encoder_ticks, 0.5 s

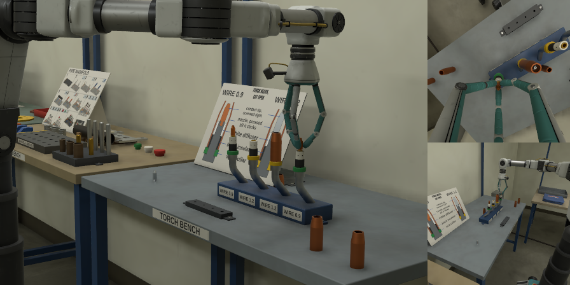R joints 88 70 -88 70 -91 89 161, 540 -531 194, 0 0 -100, 95 32 0, 11, tips 0 -12 200, 10 5 199, -11 6 200. Torso joints 433. Base. Camera -818 -1569 482, 70 69 -17, 70 -71 1
3048,2847,1045,2840,1013,3063,3877,11,0,-12,200,10,5,199,-11,6,200,433,0,0,2048

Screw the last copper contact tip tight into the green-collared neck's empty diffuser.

3047,2847,1045,2838,1014,3062,3873,18,0,-15,199,13,7,200,-14,8,200,433,0,0,2048
